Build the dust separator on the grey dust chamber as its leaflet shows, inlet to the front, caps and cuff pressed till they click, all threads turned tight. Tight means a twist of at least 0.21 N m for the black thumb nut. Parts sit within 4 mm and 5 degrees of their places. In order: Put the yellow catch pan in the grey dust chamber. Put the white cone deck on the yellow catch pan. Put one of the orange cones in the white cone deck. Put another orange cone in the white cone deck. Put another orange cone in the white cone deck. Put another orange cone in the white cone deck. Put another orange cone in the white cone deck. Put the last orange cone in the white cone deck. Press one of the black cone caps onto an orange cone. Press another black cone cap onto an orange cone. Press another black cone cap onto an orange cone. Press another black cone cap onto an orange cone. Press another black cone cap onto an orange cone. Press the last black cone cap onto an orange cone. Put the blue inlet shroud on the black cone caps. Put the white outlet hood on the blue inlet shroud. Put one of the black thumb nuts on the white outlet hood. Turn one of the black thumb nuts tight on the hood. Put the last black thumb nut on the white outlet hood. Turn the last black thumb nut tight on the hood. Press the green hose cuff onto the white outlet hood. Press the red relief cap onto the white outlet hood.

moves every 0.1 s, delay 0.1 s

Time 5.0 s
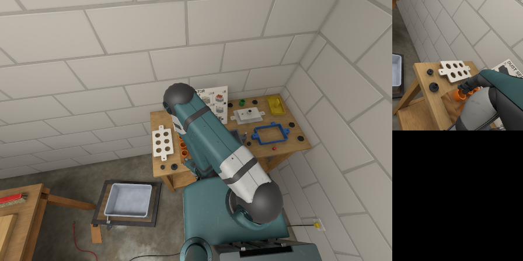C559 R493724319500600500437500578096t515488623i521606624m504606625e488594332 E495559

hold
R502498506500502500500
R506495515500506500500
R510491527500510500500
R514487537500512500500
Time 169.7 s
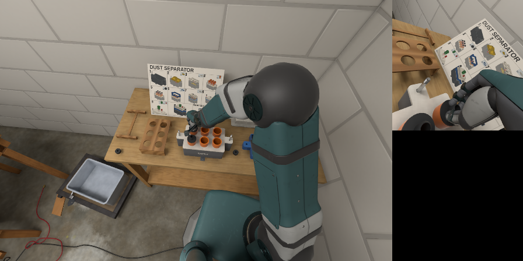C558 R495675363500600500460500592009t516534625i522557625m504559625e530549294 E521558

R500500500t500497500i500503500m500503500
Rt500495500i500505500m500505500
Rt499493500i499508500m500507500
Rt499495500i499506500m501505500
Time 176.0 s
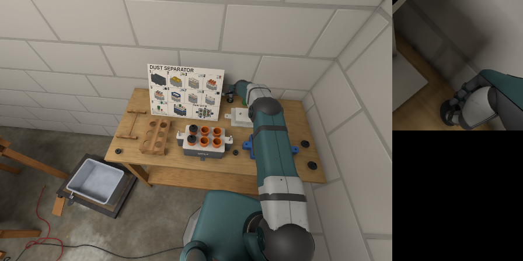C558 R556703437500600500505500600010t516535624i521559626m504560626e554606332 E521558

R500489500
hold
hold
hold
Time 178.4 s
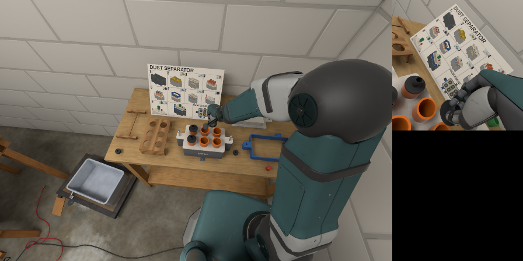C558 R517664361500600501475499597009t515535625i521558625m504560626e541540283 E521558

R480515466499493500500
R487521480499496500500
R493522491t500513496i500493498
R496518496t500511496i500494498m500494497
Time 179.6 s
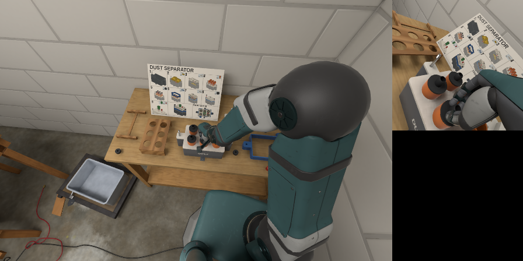C558 R509675346500600500465500594009t515534624i521557625m504559625e536543286 E521558

Rt501515496i499492498
Rt502516495i499491497
R501510500
R501506499
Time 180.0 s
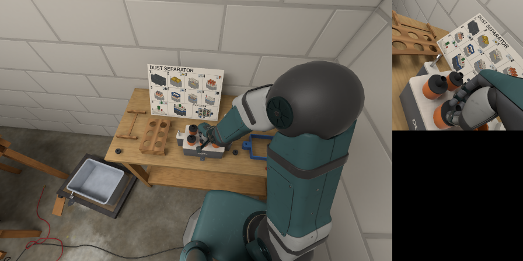C558 R508676347500600500465499594009t515534624i521557625m504559625e535543288 E521558

R501502499
R501499499t501512497i500493498m501496499
Rt500504499i500498499m500498499
Rt500499500i500501500m500501500
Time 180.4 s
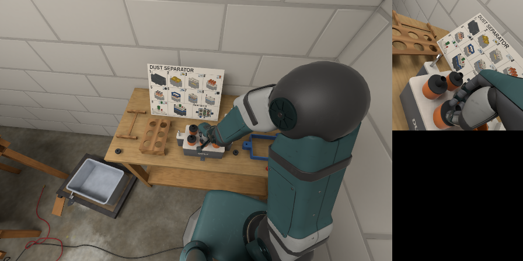C558 R509675346500600500465500594009t515535624i521557625m504560625e536542286 E521558

R500500500t500496500i499503500m500503500
Rt500495500i500505500m500505500
R501500500t500494500i500507500m500505500
Rt500496500
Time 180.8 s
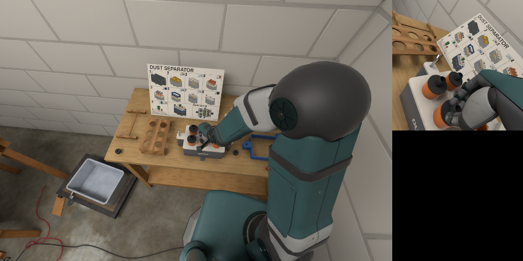C558 R509675346500600500465500594015t515531624i521561625m504563625e536542286 E521558

Rt500498500
Ri500501500
R499500500
hold
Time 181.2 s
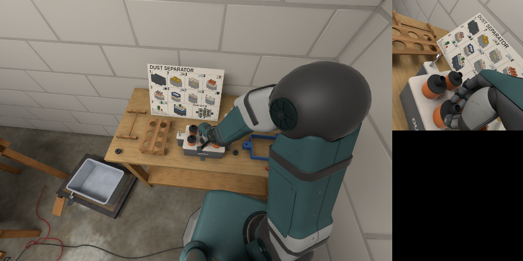C558 R509675346500600500465500594024t515527624i521566625m504566625e536542286 E521558

hold
hold
R501489500t500491500i500509500m501509500
R503479502500501500500
R514476511500504500500
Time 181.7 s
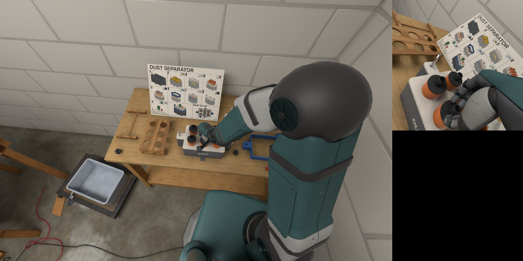C558 R509674346500600500465500594026t515526624i521567625m504568625e536542284 E521558

R527480522500508500500t500497500
R537489532500511500500
R542496536500513500500
R545501536500513500500
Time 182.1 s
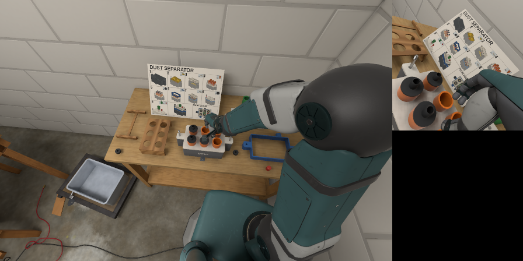C558 R518666354500600500474500597041t515519624i521575625m505575625e541539280 E521558

R547504536500512500500
R547506537501511499500
R547507537501511499500
R547508536500510500500
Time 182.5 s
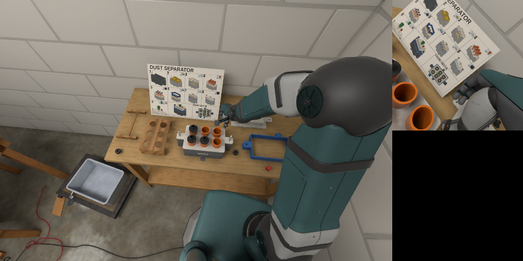C558 R535667369500600500492500600042t515518624i521575625m505575625e546543289 E521558

R547509536500510500500
R547510536501509499500
R546510536501508499500
R546510535501508500500
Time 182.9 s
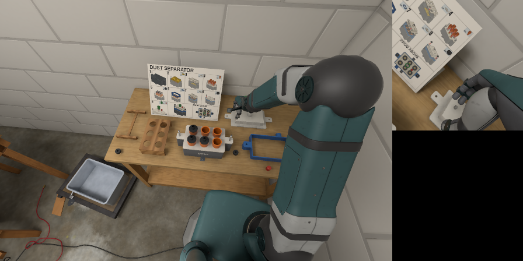C558 R554670384500600499506501600042t515518624i521575625m505575625e553549299 E521558

R546510535501508500500
R546510535501507500500
R545511536501507499500
R545512535501506500500
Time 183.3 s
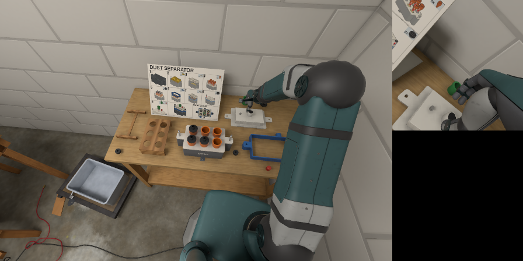C558 R572674398500600500517501599042t515518624i521575625m505575625e560558309 E521558

R544513535501506500500
R544514535501505500500
R544516535501505499500
R543518534501505499500
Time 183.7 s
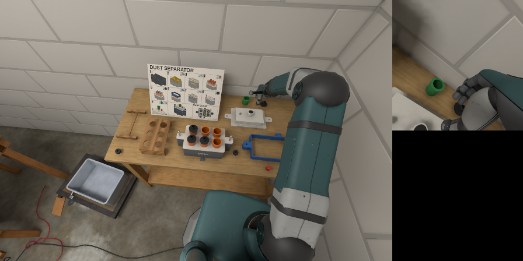C558 R590679413500600500526501597042t515518624i521575625m505575625e568572317 E521558

R541521533501505500500
R535525528501504500500
R527528521
R516526512501501499500
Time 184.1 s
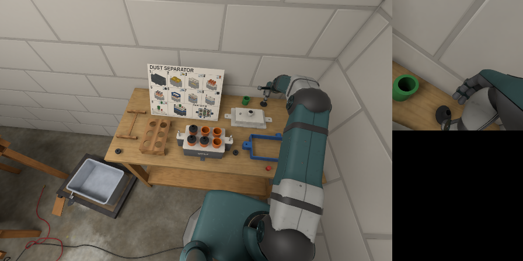C558 R606688426499600499532501595042t515518624i521575625m505575625e576592325 E521558

R506521505
R501512501
hold
hold
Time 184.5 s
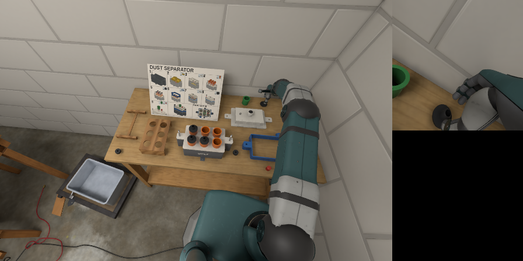C558 R610696429500600500533500594042t515518624i521575625m505575625e578603327 E521558

hold
R499508501t500506500i500495500m500495500
R499516501
R499518500i500495500m500495500
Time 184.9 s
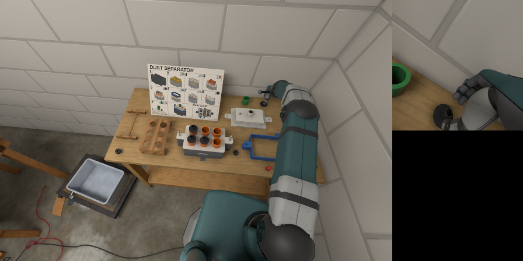C558 R610698429500600500533500594037t515521624i521573625m505573625e578603327 E521558

R500514500t500503500i500498500m500499500
R500508500t501508498i500495499m500498499
Rt500502500i500498500m500499500
Rt500499500i500500501
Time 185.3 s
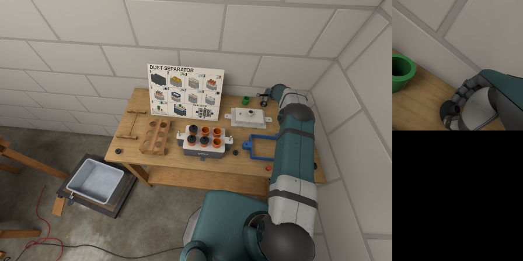C558 R610703429500600500533500594026t516527624i521568625m505570625e578608328 E521558

Rt499501501i500497501m500496501
Ri500495500
Rt500504500i500493499m500495500
Rt500504500i500493500m500494500
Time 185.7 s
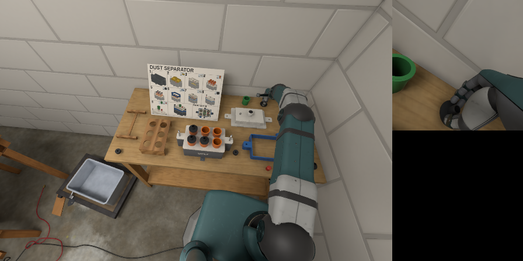C558 R610703429500600500533500594022t515528624i521564626m505566626e578608328 E521558

Rt500504500i500495500m500494500
Rt500504500i500495500m500494500
Rt500504500i500494500m500494500
Rt500499500i500494500m500499500
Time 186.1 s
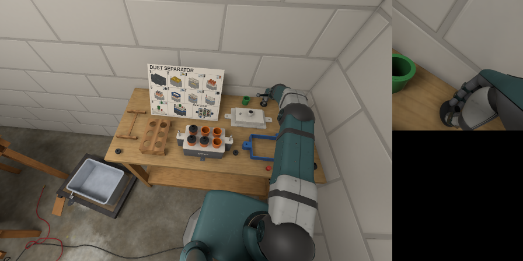C558 R610703429500600500533500594012t515532625i521558626m505560626e578608328 E521558

Rt500506498i499497498m500498498
Rt501513496i499494497m500497498
R500499500i499496497m500497498
R500493500i500494498
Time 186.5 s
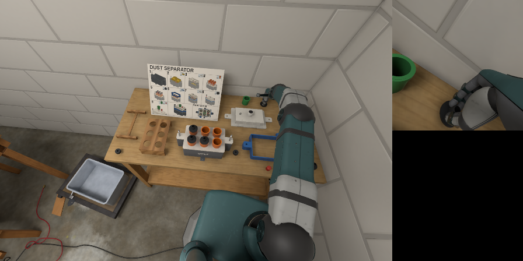C558 R610703429500600500533500594010t515533624i521557625m504559625e578608328 E521558

R500488500m500496498
R500490500m500495498
R500496499
hold
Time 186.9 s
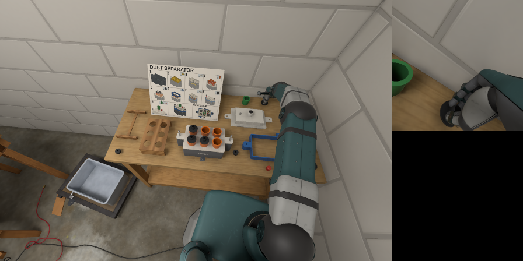C558 R610700429500600500533500594010t515533624i522557625m504559625e578605327 E521558

hold
R496490497
R490481493500499500500
R479474486500498500500i499493497
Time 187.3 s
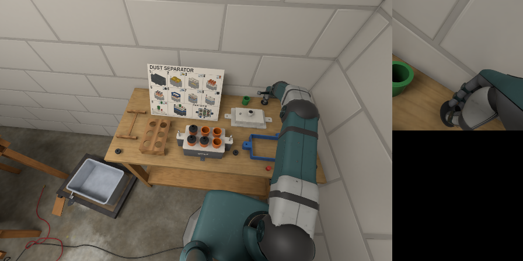C558 R609697428500600500533500594009t515533624i522556625m504559625e578603327 E521558

R468473479500496500500
R460474473499495500500
R456477470499495500500t501513496i499493497m500495498
R454480469499494501500t501515495i499492497m500494498
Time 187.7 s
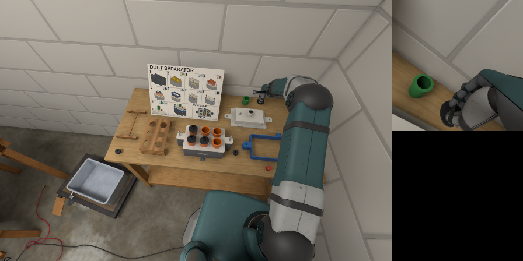C558 R595686419500600501527499596009t515533624i521556625m504559625e572584323 E521558

R453482469499494500500i499491497
R453483468499493500500
R452484468499493500500
R451485468499493501500
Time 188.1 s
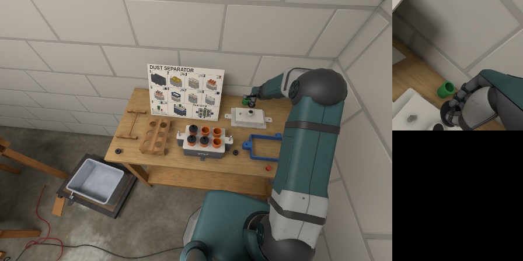C558 R576679406501600501518499598009t515534624i521556625m504559626e564567315 E521558

R451485468499492501500
R450485468499491500500
R450486468499491500500
R450487469499491501500
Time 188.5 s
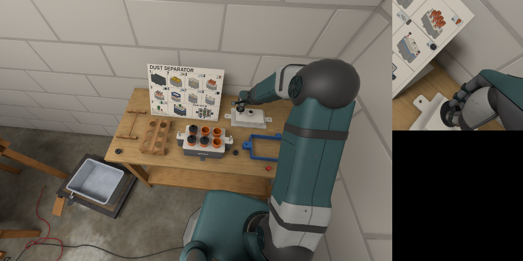C558 R557673393501600501507499600009t515534624i521556625m504559626e555556306 E521558

R450487469499491501500
R450488468499490500500
R450489467499489500500
R449490467499488500500
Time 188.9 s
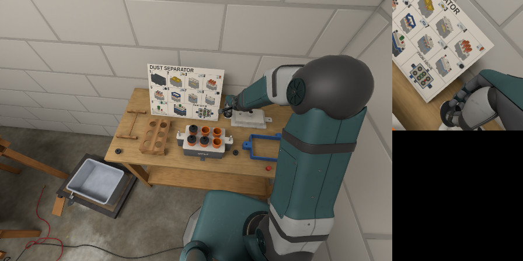C558 R537667380500600500493500600009t515534624i521556625m504559626e548548297 E521558

R448492468500488500500
R450497468500488501500
R453503470499489501500
R464512478499492501500
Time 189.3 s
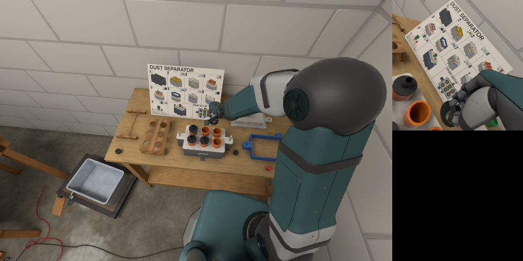C558 R518665367500600501476499597009t515534624i521556625m504559626e541543288 E521558

R477518487499495501500
R489521494
R495518498500499500500t499509498i500494498m501495498
R498511499
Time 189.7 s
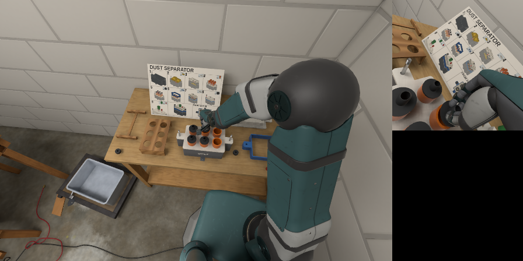C558 R510672362500600500470500595009t515534624i521556625m504559626e537544290 E521558

Rt499510497
hold
hold
R500505500
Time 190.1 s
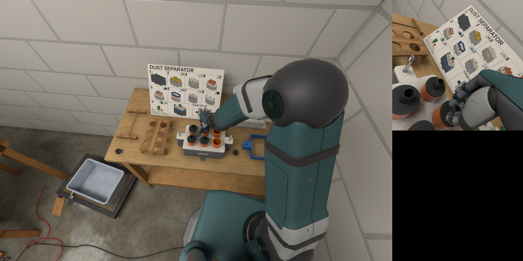C558 R510674362500600500470500595009t514533624i522556625m504559626e536546292 E521558

R500510500
R500512500
R500515500t501512496i499495498
R500515500t502514496i499493497
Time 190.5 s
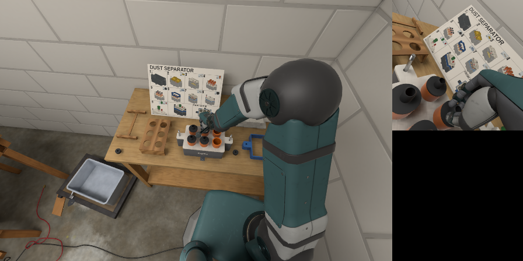C558 R510676363500600501470499595009t514533624i522555625m504559625e535547294 E521558

R500514500t502516495i499492497m500495498
R500510500
R500506500
R500502500
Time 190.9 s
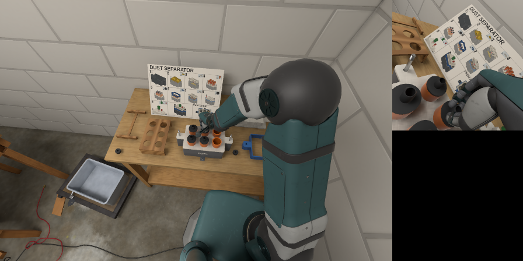C558 R510675362500600500470500595008t514533624i521554625m504558625e535547294 E521558

R500500500t502512497i499495498m500496499
R500499500t500504499i500498499m500499499
Rt500499500i500501500m500501500
Rt500497500i500503500m500503500
Rt500495500i500505500m500505500
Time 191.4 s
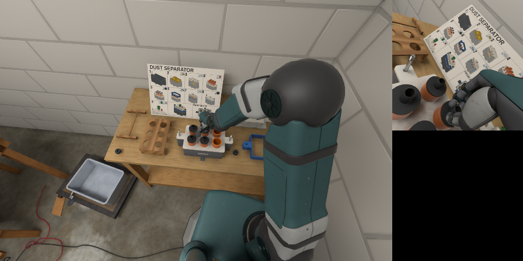C558 R510675362500600500470500595010t514532624i522556625m503560625e536546293 E521558

Rt500494500i500510500m500506500
Rt501497500
Rt501500500
hold
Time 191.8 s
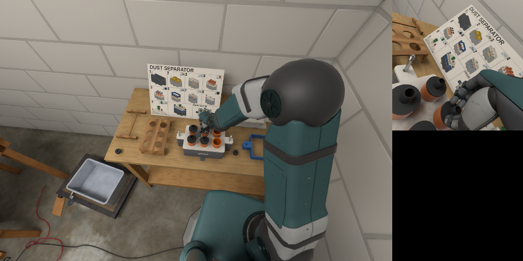C558 R510675362500600500470500595023t514527624i522564625m503565625e536546293 E521558

Rm501500500
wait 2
R501490500t500491500i499509500m500509500
R504480500500501500500
R518476499500504500500
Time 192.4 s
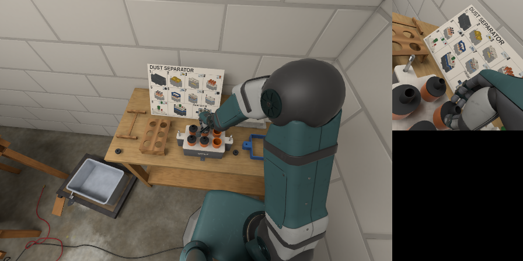C558 R510674362500600500470500595026t515527624i521568625m504568625e536546292 E521558

R535480498500508500500
R548488498500511500500
R555496498500513500500
R558501499500514500500
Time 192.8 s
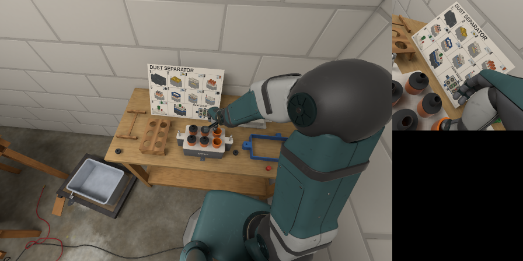C558 R522666361499600500480500598041t515519624i521575625m504575625e542541284 E521558

R559503499500514499500
R559505498500514499500
R560506498500514499500
R560507498500514499500
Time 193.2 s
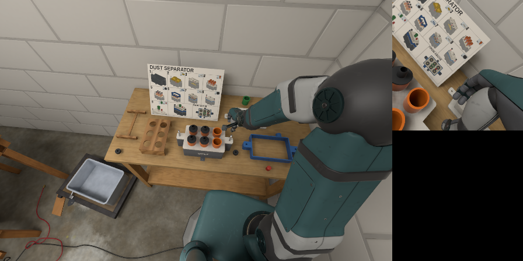C558 R545667360499600500499500600041t515519624i521575625m504575625e550540284 E521558

R560508498499514499500
R560508498500514500500
R561508498500514500500
R561509497500514499500
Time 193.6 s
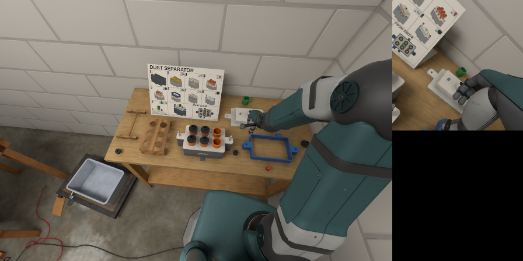C558 R568669360499600500520500598041t515519624i521575625m504575625e557541286 E521558

R561509497500514499500
R560510497500513499500
R559510497500513499500
R559510497500512499500
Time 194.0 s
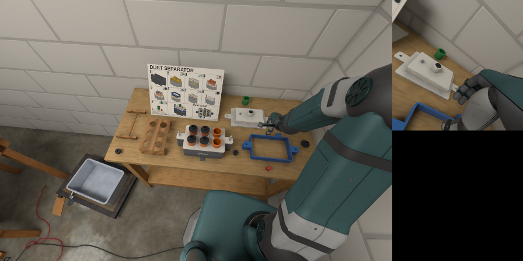C558 R591673359499600500538500592041t515519624i521575625m504575625e567545289 E521558

R560510497500512499500
R560511496500511499500
R559512496500511499500
R558513497500510499500
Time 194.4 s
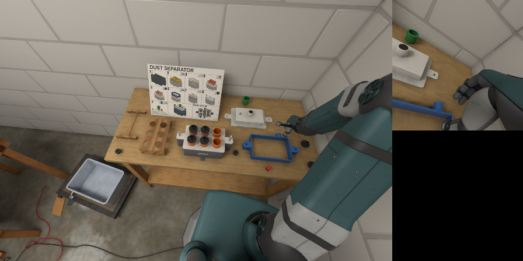C558 R614677358499600500553501585041t515519624i521575625m504575625e578550292 E521558

R557515497501510499500
R556517497500509499500
R554520496500508499500
R547523497500507499500
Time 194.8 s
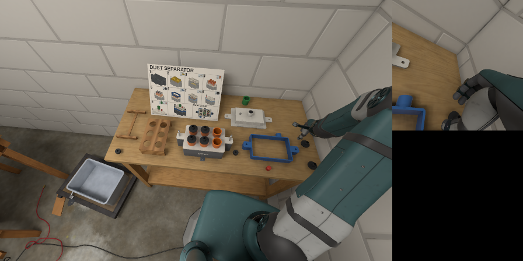C558 R637683357499600500565500576041t515519624i521575625m504575625e589558294 E521558

R537526497501506500500
R521525498
R508521498500501499500
R502512499
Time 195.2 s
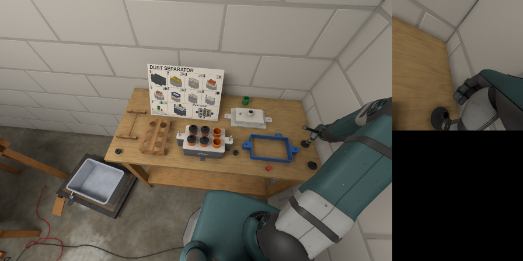C558 R652693356499600500571501571041t515519624i521575625m504575625e599568297 E521558

hold
hold
hold
R500507500t500505500i500496500m500495500
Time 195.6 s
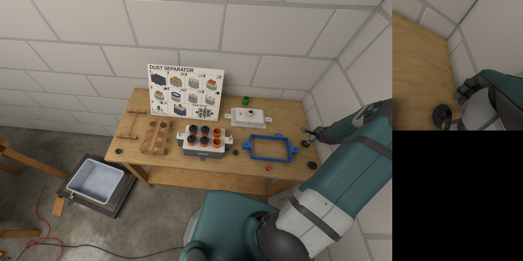C558 R652696356500600500571500571041t515519624i521575625m504575625e600570298 E521558

R499515500
R499517501m500495500
R500514501t500499500m499500500
R500508500t500503500i500498500m500499500
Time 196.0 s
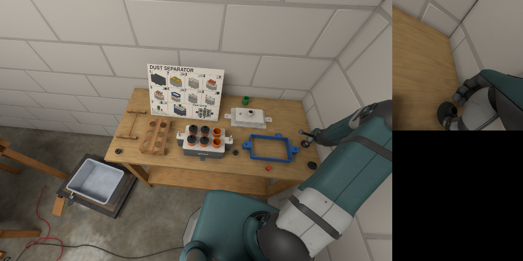C558 R652701356500600500571500571032t515524624i521571625m504570625e602574300 E521558

Rt500501500m500499500
Rt501504500i500498500m500498500
Rt500503500i500497500m500496500
Rt500503500i501496500m500495500
Rt500503500m500495500
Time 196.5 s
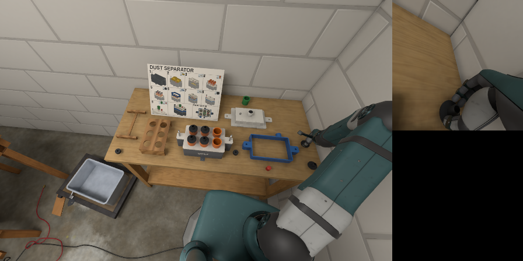C558 R652703356500600500571500571028t515526624i521569625m504569625e602575300 E521558

Rt500503500i500496500m500495500
Ri500496500m500495500
Rt500503500m500495500
Rt500498500i500496500m500495500
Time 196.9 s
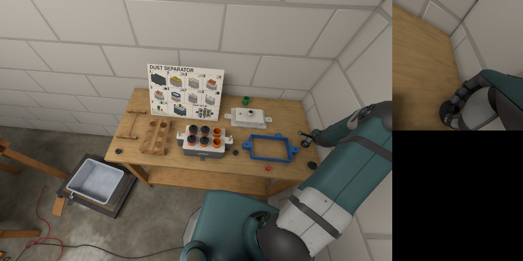C558 R652703356500600500571500571019t515529624i521564625m504562625e602575300 E521558

Ri500496500m500495500
Rm500495500
Ri500496500m500495500
Ri500496500m500494499
